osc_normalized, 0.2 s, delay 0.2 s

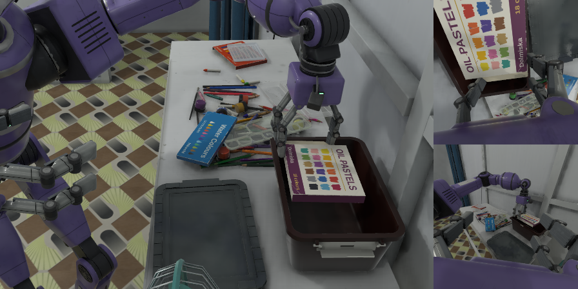R 493 -68 364, -7 100 -7, 98 6 -17, 128. L 600 389 167, -1 -1 -100, -70 -71 1, 94. Camera 960 -269 693, -55 59 -59, 73 68 0

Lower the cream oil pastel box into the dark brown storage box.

[0.000, 0.000, 0.000, 0.000, 0.000, 0.000, -1.00, 0.024, 0.027, -0.007, -0.003, 0.001, -0.007, -0.39]
